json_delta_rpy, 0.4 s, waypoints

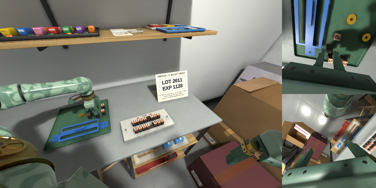R 328 -199 1057, -1 0 -100, 0 100 0, 110. L 385 472 866, 0 0 -100, 72 70 0, 26. Base. Head 26 40. Camera 158 37 1344, 69 33 -64, 43 -90 0

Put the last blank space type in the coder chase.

{"right": {"position": {"x": 0.1, "y": 0.1, "z": 0.0}}, "left": {"position": {"x": 0.5, "y": 0.2, "z": -17.1}, "rotation": {"roll": 0.0, "pitch": 0.0, "yaw": 0.4}}, "head": {"pan": -0.1, "tilt": 0.0}}
